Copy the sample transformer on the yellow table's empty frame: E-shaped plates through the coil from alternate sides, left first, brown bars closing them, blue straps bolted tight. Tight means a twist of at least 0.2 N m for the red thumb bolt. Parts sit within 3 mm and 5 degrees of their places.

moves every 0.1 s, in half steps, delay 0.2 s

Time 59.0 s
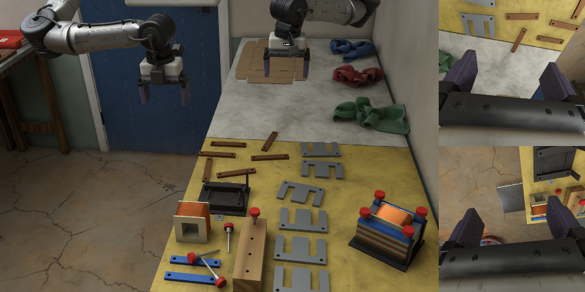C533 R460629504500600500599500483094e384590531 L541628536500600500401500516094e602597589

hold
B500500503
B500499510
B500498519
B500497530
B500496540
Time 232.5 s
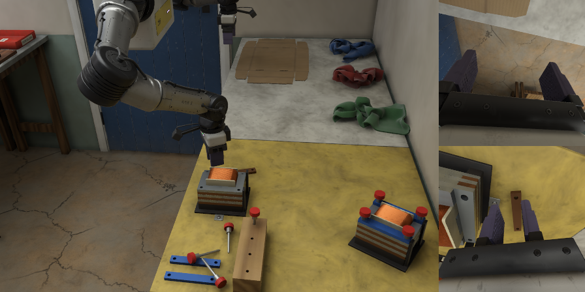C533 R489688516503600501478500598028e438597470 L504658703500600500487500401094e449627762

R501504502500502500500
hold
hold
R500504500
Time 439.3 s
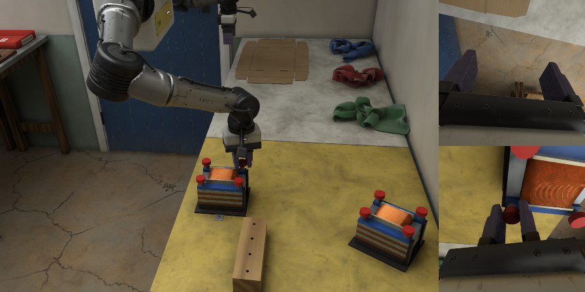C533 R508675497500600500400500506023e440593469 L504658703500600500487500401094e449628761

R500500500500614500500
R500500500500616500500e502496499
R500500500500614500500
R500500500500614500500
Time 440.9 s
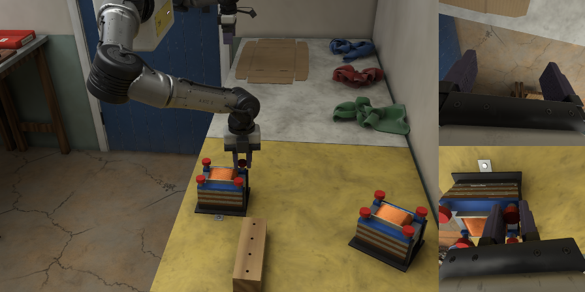C533 R508675497500600500598500480023e440594469 L504658703500600500487500401094e450629761

R500500500500570500500
R500500500500528500500
hold
hold
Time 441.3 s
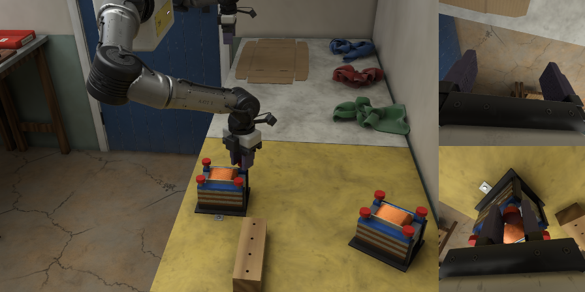C533 R508676497500600500569500427030e439595469 L504658703500600500487500401094e450629761

hold
hold
R500500500500454500500
R500500500500408500500e499492498
R500500500500386500500
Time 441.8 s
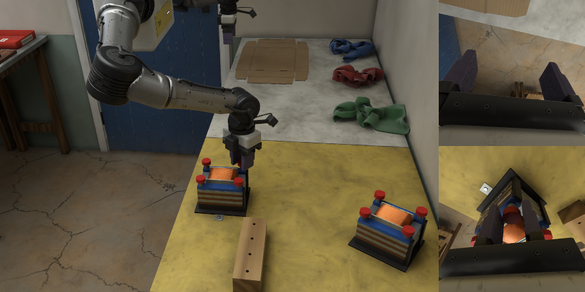C533 R508676496500600500576500435030e439595469 L504658703500600500487500401094e450629761

R501498502500386500500
R500500500500386500500
R500500500500386500500
R500500500500384500500
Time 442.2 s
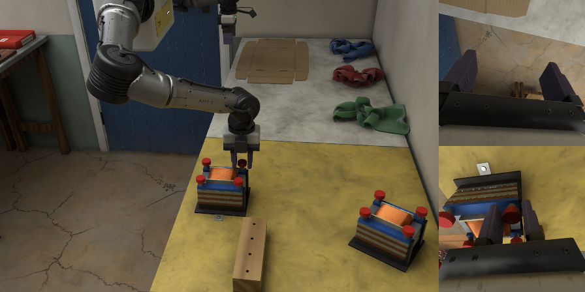C533 R508675497500600500599500510030e440594469 L504658703500600500487500401094e450628761

R500500500500384500500
R500500500500384500500e504494500
R500500500500386500500
R500500500500386500500
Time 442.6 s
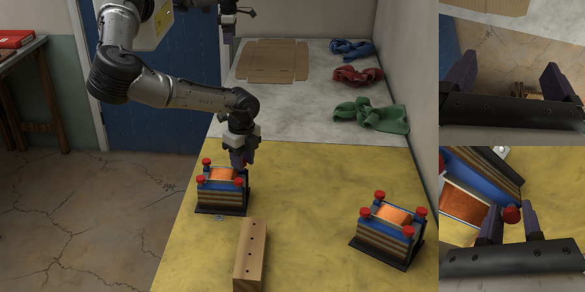C533 R508676497500600500560500580030e440594469 L504658703500600500487500401094e450628761

R500502500500386500500
R500500500500384500500
R500498500500386500500
R500500500500384500500
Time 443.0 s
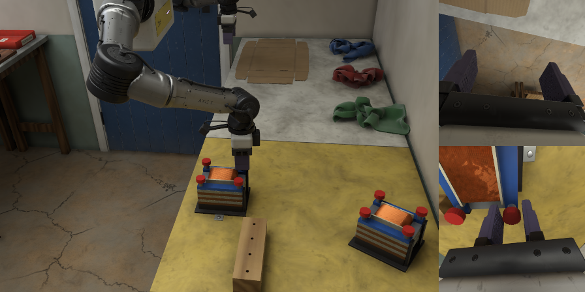C533 R508676497500600500483500599030e440594469 L504658703500600500487500401094e449628761

R500500500500386500500e504496500
R500500500500386500500
R502498499500386500500
R500500500500384500500
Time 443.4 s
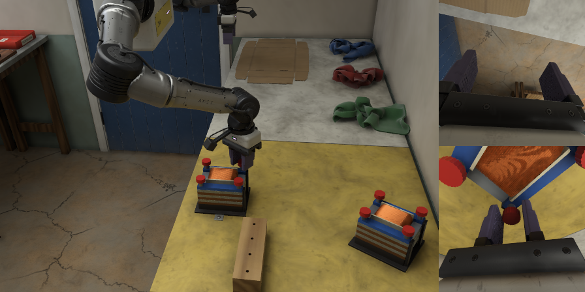C533 R508675497500600500417500555030e440593469 L504658703500600500487500401094e449628761

R500500500500384500500
R500500500500384500500e502494499
R500500500500386500500
R500500500499386498500
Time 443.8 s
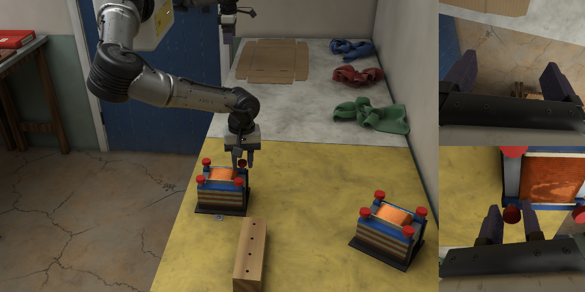C533 R508675497500600500403500476030e440593469 L504658703500600500487500401094e449628761

R500502500500386500500
R500500500500386500500
R500500500500386500500
R500500500500384500500
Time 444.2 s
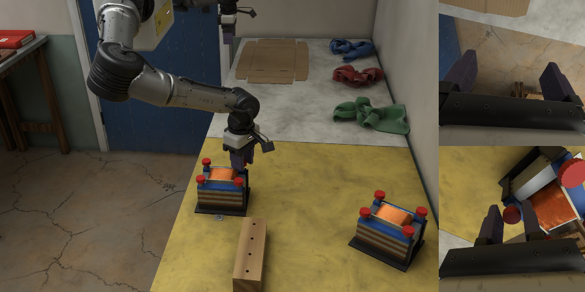C533 R508676497500600500451500413030e441593469 L504658703500600500487500401094e449628761

R500500500500392500500e504496500
R500500500500430500500
hold
R498500501500496500500
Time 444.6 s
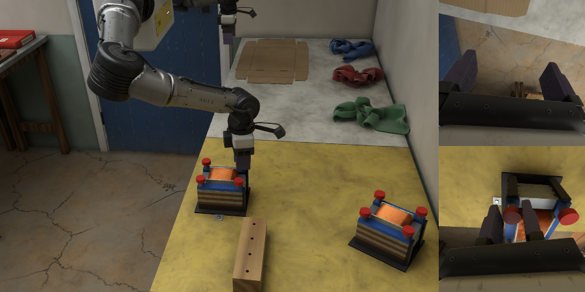C533 R508675497500600500519500402030e441592469 L504658703500600500487500401094e449628761

R500500500500500500470
R500500500
hold
hold
hold
